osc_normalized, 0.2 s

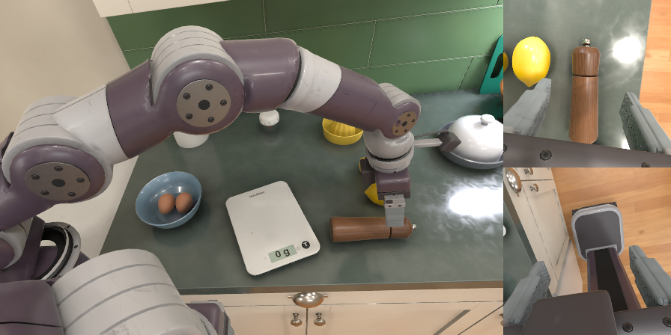R 348 43 1155, 0 0 -100, 0 -100 0, 94. L 636 348 1042, 22 -1 -98, -14 -99 -2, 80. Camera 436 6 1534, -11 68 -73, 99 2 -13

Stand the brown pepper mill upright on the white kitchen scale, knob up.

[0.000, 0.000, 0.000, 0.000, 0.000, 0.000, -1.00, 0.058, -0.002, -0.024, -0.035, -0.002, 0.164, -0.70]
